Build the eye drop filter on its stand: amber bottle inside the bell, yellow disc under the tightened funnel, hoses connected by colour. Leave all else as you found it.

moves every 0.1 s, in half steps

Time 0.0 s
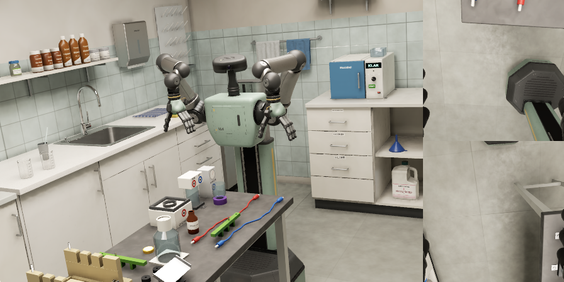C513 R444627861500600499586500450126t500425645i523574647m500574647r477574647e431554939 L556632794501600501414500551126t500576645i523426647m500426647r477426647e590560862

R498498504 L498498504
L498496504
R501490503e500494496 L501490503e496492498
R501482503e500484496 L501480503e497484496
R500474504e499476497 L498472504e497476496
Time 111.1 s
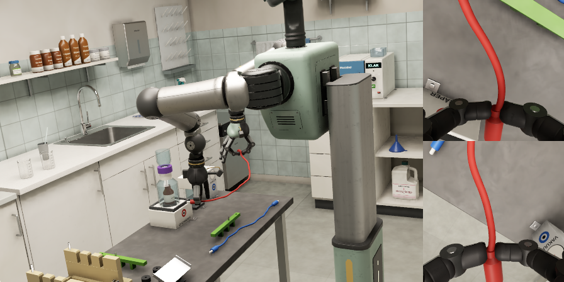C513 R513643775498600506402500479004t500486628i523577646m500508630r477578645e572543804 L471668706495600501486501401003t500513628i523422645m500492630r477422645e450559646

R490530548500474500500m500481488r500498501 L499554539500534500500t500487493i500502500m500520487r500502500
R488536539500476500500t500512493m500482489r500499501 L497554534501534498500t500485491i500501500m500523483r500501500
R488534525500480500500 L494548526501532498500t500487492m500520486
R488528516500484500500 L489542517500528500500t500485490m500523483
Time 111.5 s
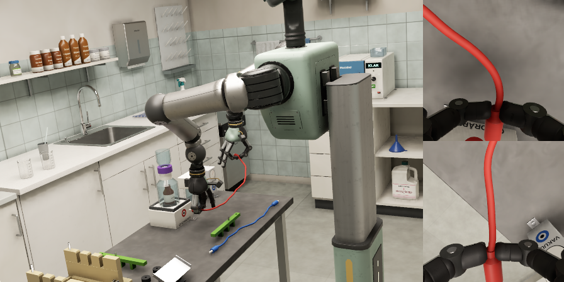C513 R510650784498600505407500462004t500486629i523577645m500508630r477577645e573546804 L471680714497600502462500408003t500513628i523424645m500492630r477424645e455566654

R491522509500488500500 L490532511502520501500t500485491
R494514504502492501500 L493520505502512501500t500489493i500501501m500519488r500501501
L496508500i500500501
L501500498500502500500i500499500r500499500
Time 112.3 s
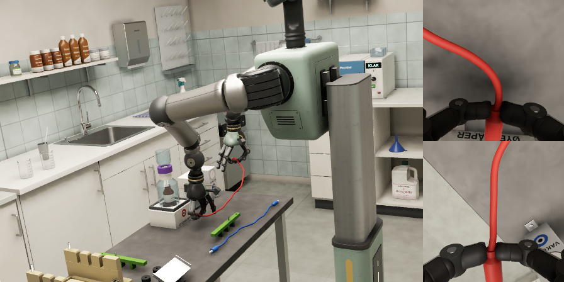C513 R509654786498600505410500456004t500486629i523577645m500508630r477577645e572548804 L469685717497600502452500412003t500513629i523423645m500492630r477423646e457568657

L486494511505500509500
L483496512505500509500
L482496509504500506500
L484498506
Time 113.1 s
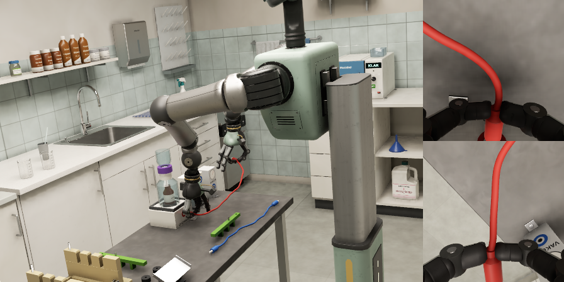C513 R509654786498600506410500456004t500486629i523577645m500508630r477577645e572548804 L463685721491600505452500412003t500513629i523423645m500492630r477423646e457567659

L487496505t500485491m500523483
Lt500483488m500526479
Lt500481487m500529476
Lt500479484m500531472
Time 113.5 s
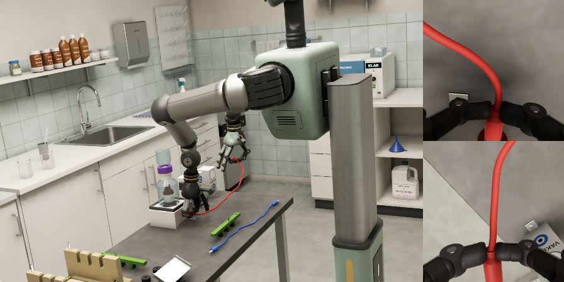C513 R509654786498600506410500456004t500486629i523577645m500508630r477577645e572548804 L462685721491599505452500412003t500513628i523423645m500492630r477423646e458567659

Lt500477483m500533469
L493496501
L489496504
L483496507
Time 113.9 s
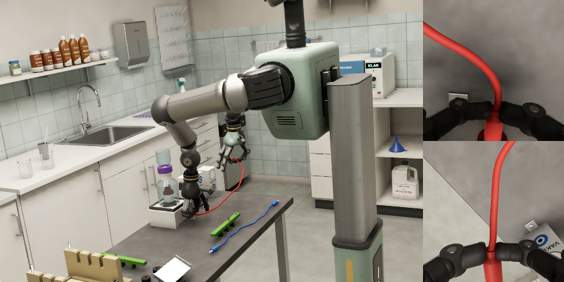C513 R509654786498600506410500456004t500486629i523577645m500508630r477577645e572548804 L462685721492600505452500412002t500513628i523423645m500492630r477423646e458568659

L477496511
L473494514
L469494514
L465494517
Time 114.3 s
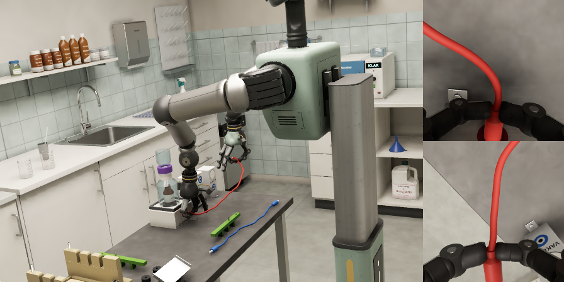C513 R509654786497600506410500456004t500486629i523577645m500508630r477577645e572548804 L461685722492600504452500413002t500513628i523423645m500492630r477423646e458568660

L471494515
L470492516
hold
L471494515
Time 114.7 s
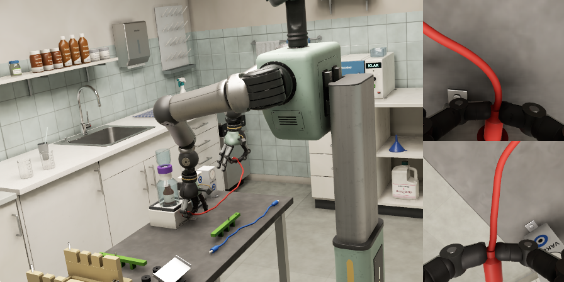C513 R509653786497600506410500456004t500486629i523577645m500508630r477577645e571548804 L461685722492600504451500413002t500513628i523423645m500492630r477423646e458568660

L479494512
L488494507
L495496502
L503496499e499492502
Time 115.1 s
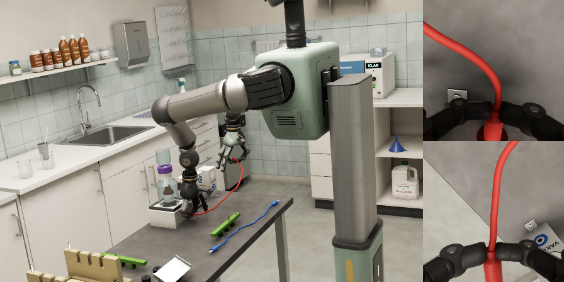C513 R509654786498600505410500456004t500486629i523577645m500508630r477577645e571548804 L461685722491599505452500412002t500513628i523423645m500492630r477423646e458568659

L505496498
L506496496
L506496496
hold
hold
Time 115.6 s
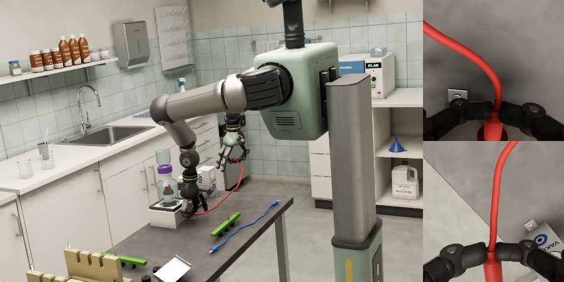C513 R508654786498600505410500456004t500486629i523577645m500508630r477577645e572548804 L461685722491599505452500412002t500512628i523423645m500492630r477423646e457567659

hold
L506498496t500480485i500497499m500531473r500497498
Lt500491493i500488493m500516487r500488493
Lt500505499i500482489m500495498r500483490
Lt500511502i500484490m500486501r500481489
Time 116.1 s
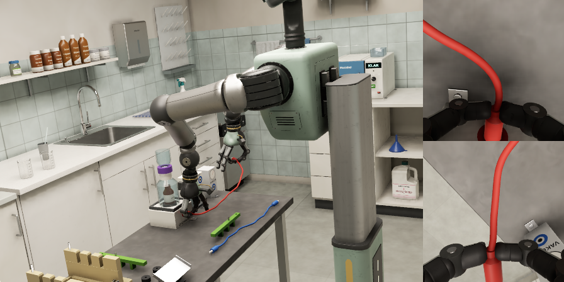C513 R509654786498600505410500456004t500486629i523577645m500508630r477577645e572548804 L461685722491599505452500412004t500514628i523414641m500492630r477414641e457567659

Lt500511502i500487491m500484501r500484489
Lt500510501i500491493
Lt500504500i500493494m500495500
Lr500498498
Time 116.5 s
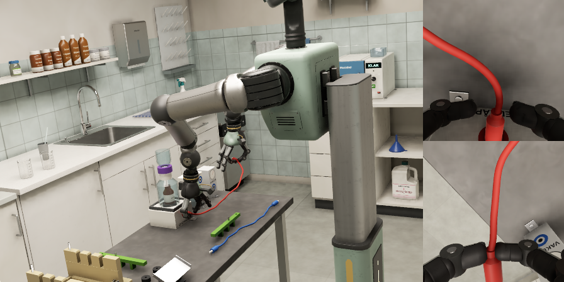C513 R509654786498600505410500456004t500486629i523577645m500508630r477577645e572548804 L462685721491599505452500412029t500524629i523400631m500477631r477398630e457567659

Lt500499500m500501500
Lm500501500
L505490494
L511474490m500501500
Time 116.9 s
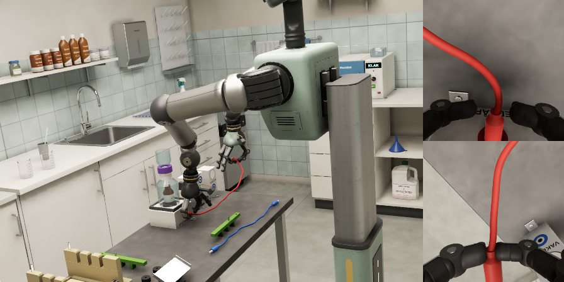C513 R509654786498600505410500456004t500486629i523577645m500508630r477577645e572548804 L462684721491599505452500412028t500523629i523398629m500478630r477398629e457567659

L515458487502494501500
L518448486502484501500
R495500491500496500500 L519442483500474500500
R485504480500490500500 L521442475501468498500
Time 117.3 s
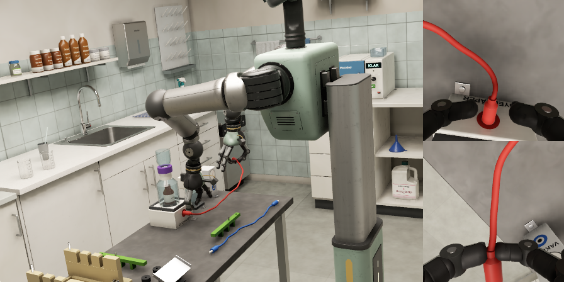C513 R508654786498600505411500455004t500486629i523577645m500508630r477577645e571548804 L466674719490599505462501408027t500523629i523398629m500478630r477398629e454561655

R471510459500482500500 L517444466501464498500e485470475
R456514439500474500500 L515448456501462498500
R448516424500468500500 L514456449501462498500
R444520418500464500500 L511466441499462497500
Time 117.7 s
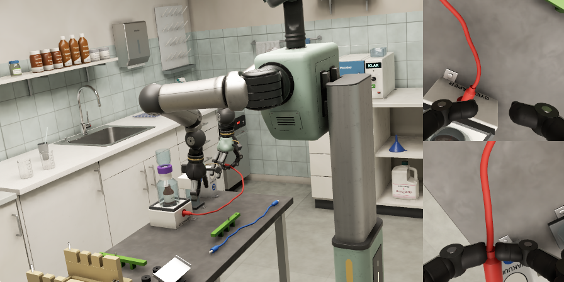C513 R501657776497600505418500442004t500486629i523577645m500508630r477577645e559550800 L469664712490599503486502401027t500523629i523398629m500478630r477398629e451556648

R444520418500464500500e415508464 L509478435498464499500
R444522418499464502500 L508488433500462500500
R444520426499466502500 L504498433500462500500
R446520438500470500500 L502506432501464498500
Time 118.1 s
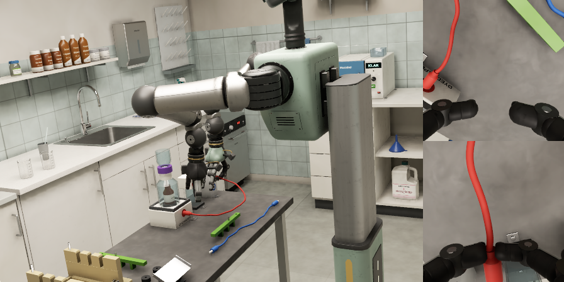C513 R487663757496600503439500421004t500486629i523577645m500508630r477577645e542553791 L470660696490599500518502402027t500523629i523398629m500478630r477398629e447556638

R454518458500476500500 L500514436501464498500
R464516478499482502500 L497524437500462500500e493516454
R480510495499490502500 L497532441500462500500e496520458
R495504502 L499536446500462500500e498526459
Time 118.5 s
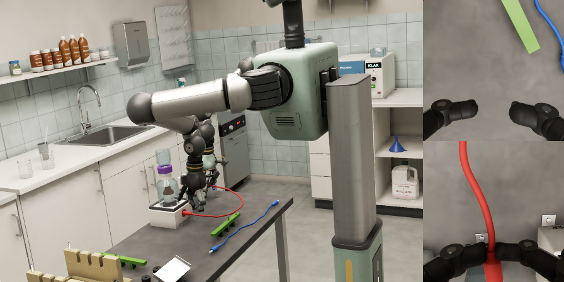C513 R478666751495600503451500413004t500486629i523577645m500508630r477577645e534556785 L469665682491600498545503411027t500523629i523398629m500479630r477398629e446559626

L500542453500466500500e500530464
L500544464500468500500e501530474
L500540478501474498500e503528484
L499528488500482500500e503520495
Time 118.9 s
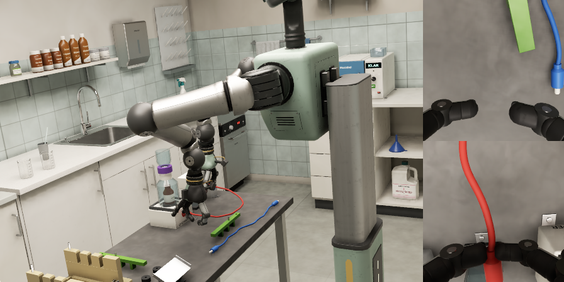C513 R478666751495600503451500413004t500486629i523577645m500508630r477577645e534556785 L469674674492600496565502424027t500523629i523398629m500479630r477398629e446566620

L500516496500490500500e502510501
R503498499
hold
hold
